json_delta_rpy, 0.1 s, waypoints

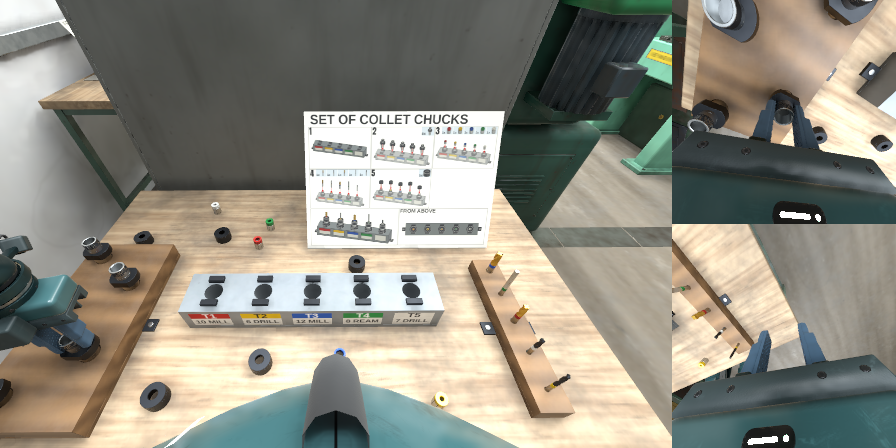R 281 -479 168, 0 -1 -100, -25 -97 1, 39. L 296 397 85, 0 0 -100, 26 -97 0, 24. Base. Head 0 44. Camera 111 0 507, 72 0 -69, 0 -100 0

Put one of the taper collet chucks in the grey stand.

{"right": {"position": {"x": -0.5, "y": 0.4, "z": -0.4}}, "left": {"position": {"x": 0.0, "y": 0.1, "z": 0.0}, "rotation": {"roll": 0.0, "pitch": -0.1, "yaw": -0.8}, "grip": 0.12}, "base": {"forward": 0.6, "left": -0.4, "turn_left": 0.0}, "head": {"pan": 0.2, "tilt": -0.5}}
